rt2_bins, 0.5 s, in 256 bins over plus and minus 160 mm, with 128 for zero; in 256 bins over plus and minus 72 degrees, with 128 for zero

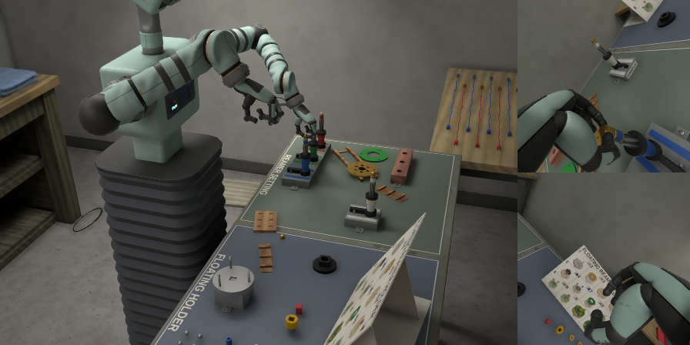R 457 -333 1392, 0 0 -100, 100 0 0, 14, tips 14 21 91, 14 58 92, 5 36 62. L 384 274 1065, 0 0 -100, -95 30 0, 4, tips 15 -27 90, 15 -49 91, 5 -37 61. Base. Camera 888 -1475 1952, -32 81 -49, 94 35 -3

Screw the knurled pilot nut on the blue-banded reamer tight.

0 128 128 128 128 128 128 209 128 128 128 128 128 128 128 128 128 128 128 127 128 129 70 255 128 123 126 129 132 126 128 128 125 128 128 128
